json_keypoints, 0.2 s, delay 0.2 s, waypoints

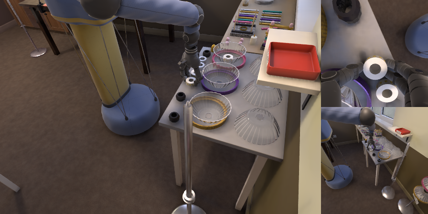R 700 -142 764, 1 0 -100, -91 41 0, 49, tips 0 -37 176, 15 35 178, -15 35 178. Base. Camera 1082 -972 1500, -42 56 -71, 85 51 -10
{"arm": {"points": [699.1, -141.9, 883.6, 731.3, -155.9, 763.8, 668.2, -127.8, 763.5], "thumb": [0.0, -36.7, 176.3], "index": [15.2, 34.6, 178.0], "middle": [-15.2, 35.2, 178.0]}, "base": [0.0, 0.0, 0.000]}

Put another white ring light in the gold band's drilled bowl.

{"arm": {"points": [699.4, -143.0, 904.9, 725.6, -154.2, 785.2, 675.5, -132.0, 784.7], "thumb": [0.0, -29.1, 174.5], "index": [15.2, 28.5, 177.0], "middle": [-15.2, 29.0, 177.0]}, "base": [-0.5, 0.4, 0.000]}
